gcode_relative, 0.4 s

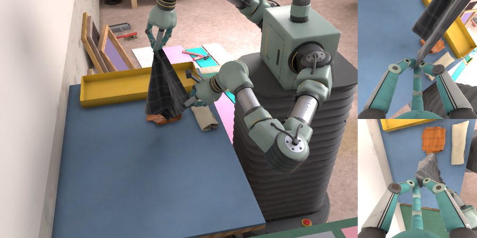R 541 28 395, 26 -15 -95, -77 56 -30, 0, tips 0 -7 148, 7 5 149, -7 1 148. L 449 138 221, 48 -52 -71, -5 -82 57, 0, tips 0 5 148, 9 -6 149, -6 -3 149. Base. Camera 619 1151 961, -10 -78 -62, -98 16 -5

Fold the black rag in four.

T1 G91 G1 X-5.9 Y-0.3 Z-12.7 A5.8 B-1.2 C-11.7 S17.2
T2 G91 G1 X-15.2 Y26.0 Z12.0 A4.0 B2.1 C-1.1 S19.3
